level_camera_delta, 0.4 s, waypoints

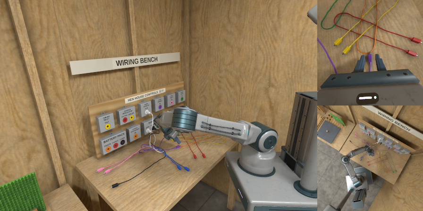R 94 602 1058, 46 82 33, 58 1 -82, 31. Base. Camera 658, -2 31 95, 100 5 0

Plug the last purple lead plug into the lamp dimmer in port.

R498543501500495500500 B500500500
